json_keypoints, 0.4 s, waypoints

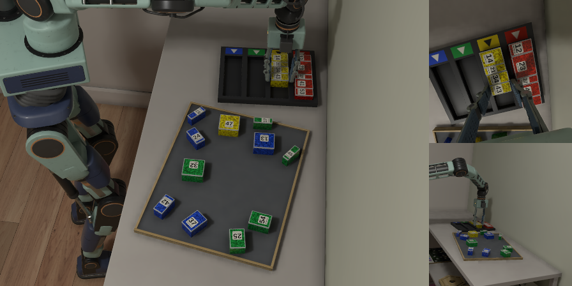R 623 -120 45, 0 -1 -100, 95 -30 0, 54. Base. Camera 113 -1249 1288, 17 59 -79, 97 -25 2
{"arm": {"points": [623.0, -119.1, 164.9, 587.3, -108.6, 45.0, 658.2, -130.8, 44.9]}, "base": [0.0, 0.0, 0.000]}

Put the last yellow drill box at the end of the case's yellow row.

{"arm": {"points": [603.1, -133.6, 202.1, 565.9, -128.8, 82.2, 639.4, -139.2, 81.9]}, "base": [0.0, 0.1, 0.000]}
